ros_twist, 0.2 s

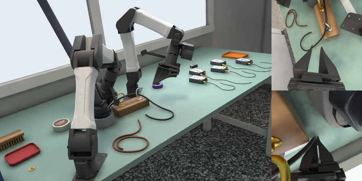R -34 113 15, -50 8 -86, -63 -72 29, 5. L 203 192 113, -25 -56 -79, -27 82 -50, 26. Camera 407 -840 504, -26 89 -37, 97 23 -12

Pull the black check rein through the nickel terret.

right_twist: {linear: {x: -0.042, y: -0.046, z: 0.025}, angular: {x: -0.21, y: 0.12, z: 0.00}}
right_gripper: {position: 0.035}
left_twist: {linear: {x: 0.000, y: 0.000, z: 0.000}, angular: {x: 0.00, y: 0.00, z: 0.00}}
left_gripper: {position: 0.026}
